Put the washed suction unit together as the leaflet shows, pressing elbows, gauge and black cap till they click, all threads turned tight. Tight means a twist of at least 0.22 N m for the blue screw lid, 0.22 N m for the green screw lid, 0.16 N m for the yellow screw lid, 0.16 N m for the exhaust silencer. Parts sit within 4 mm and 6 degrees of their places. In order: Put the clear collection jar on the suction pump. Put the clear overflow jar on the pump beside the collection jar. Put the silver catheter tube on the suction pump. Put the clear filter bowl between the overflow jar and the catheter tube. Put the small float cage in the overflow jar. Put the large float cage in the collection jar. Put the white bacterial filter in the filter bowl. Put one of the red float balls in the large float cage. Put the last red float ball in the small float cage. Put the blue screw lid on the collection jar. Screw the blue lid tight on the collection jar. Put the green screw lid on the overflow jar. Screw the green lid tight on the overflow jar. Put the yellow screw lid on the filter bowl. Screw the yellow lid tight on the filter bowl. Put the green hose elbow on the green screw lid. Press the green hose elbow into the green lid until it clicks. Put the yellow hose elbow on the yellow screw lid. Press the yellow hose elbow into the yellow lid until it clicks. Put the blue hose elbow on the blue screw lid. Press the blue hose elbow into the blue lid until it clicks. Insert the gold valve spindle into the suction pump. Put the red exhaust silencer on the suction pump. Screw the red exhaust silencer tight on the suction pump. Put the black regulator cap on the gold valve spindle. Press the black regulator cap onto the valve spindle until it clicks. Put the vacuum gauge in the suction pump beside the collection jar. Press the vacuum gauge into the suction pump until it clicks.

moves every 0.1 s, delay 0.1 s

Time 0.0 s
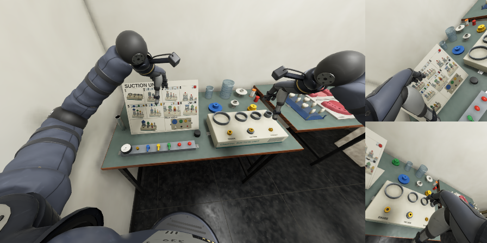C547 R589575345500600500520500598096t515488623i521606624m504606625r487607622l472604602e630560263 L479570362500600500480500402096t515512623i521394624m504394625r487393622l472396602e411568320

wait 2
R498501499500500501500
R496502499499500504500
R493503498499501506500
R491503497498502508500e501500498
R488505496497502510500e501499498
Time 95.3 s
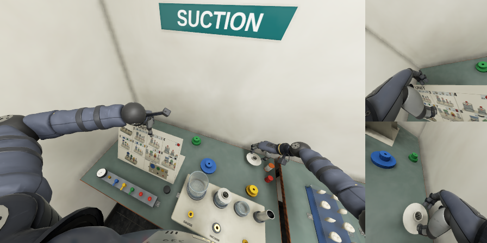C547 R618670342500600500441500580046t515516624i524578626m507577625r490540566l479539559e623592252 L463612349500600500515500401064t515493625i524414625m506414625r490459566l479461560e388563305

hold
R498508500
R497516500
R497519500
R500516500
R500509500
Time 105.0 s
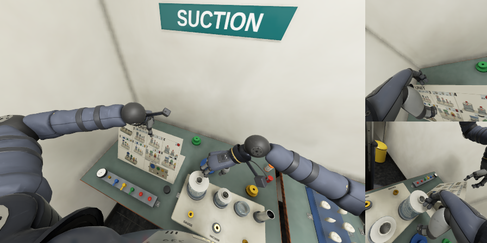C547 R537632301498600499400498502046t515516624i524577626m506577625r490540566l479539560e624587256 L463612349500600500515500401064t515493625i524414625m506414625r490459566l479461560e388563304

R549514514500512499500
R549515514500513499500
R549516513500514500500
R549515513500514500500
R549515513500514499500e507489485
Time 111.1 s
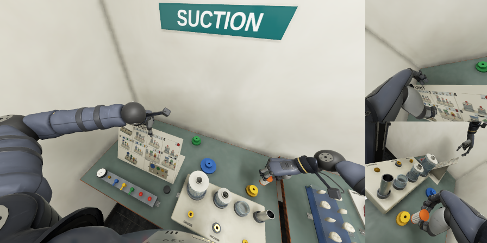C547 R600646299500600500401500516023t515526624i524563625m506564625r490543556l478542551e637570226 L463612349500600500515500401064t515493625i524414625m506414625r490459566l479461560e388563305

R466490472500482501500
R465491471500482500500
R464492470499482500500
R464494471499483500500
R467497473500485501500
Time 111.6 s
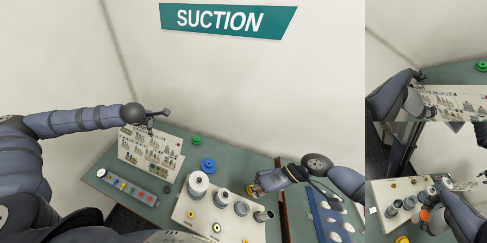C547 R582641284500600500402500481023t515526624i524563625m506564625r490543556l478542551e637569225 L463612349500600500515500401064t515493625i524414625m506414625r490459566l479461560e388563305

R475502480500489501500
R484507487499492500500
R493506494
hold
hold
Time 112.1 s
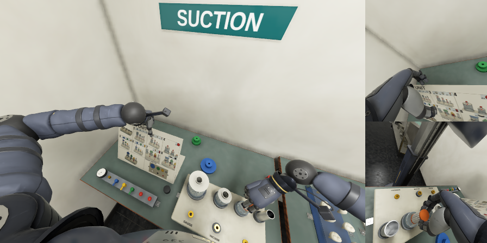C547 R570642274500600500407500463023t515526624i524563625m506564625r490543556l478542551e636573227 L463612349500600500515500401064t515493625i524414625m506414625r490459566l479461560e388563305

hold
hold
R500501500
R499503500
R499505500
R499506500
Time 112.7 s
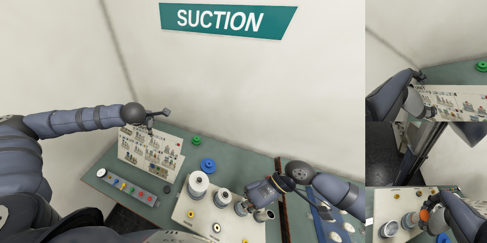C547 R570643274500600500407500464023t515526624i524563625m506564625r490543556l478542551e636573227 L463612349500600500515500401064t515493625i524414625m506414625r490459566l479461560e388563305

R499506500
R500505499
R500505499
R500506500
R500506500t503517495i498490497m501493497
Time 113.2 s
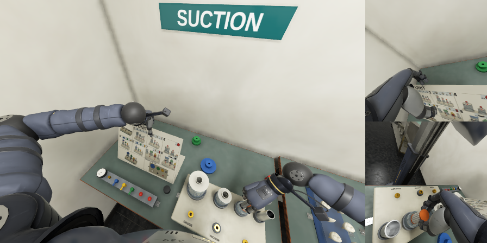C547 R570646274500600500407500464023t515526624i524563625m506564625r490543556l478542551e636575227 L463612349500600500515500401064t515493625i524414625m506414625r490459566l479461560e388563305

R500505500
R500505500
R500505500
R500506500
R500506500
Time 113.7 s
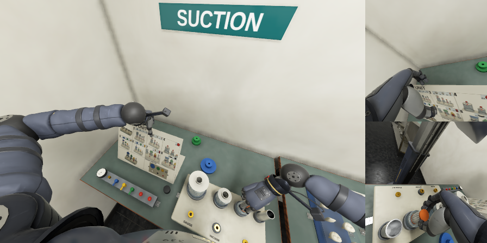C547 R570649274500600500407500464023t516526624i524563625m507563625r490543556l478542551e635576227 L463612349500600500515500401064t515493625i524414625m506414625r490459566l479461560e388563305

R500505500
R500505500e500499502
R500506500
R500505500
R500505500
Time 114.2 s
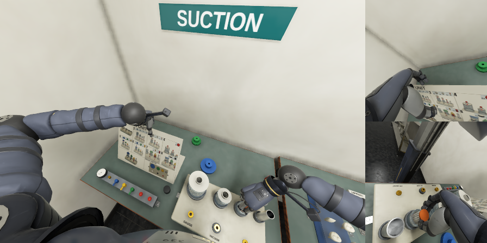C547 R570652274500600500407500464023t516526624i524563625m507563625r490543556l478542551e635577228 L463612349500600500515500401064t515493625i524414625m506414625r490459566l479461560e388563305

R500506500
R500506500t501517496
R500505500
R500505500
R500506499
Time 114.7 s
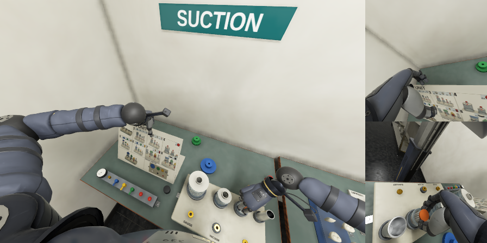C547 R570655274500600500407500464023t516525624i524563625m507563625r490543556l478542551e634579228 L463612349500600500515500401064t515493625i524414625m506414625r490459566l479461560e388563304

R500506499
R500505500
R500505500
hold
R500500500
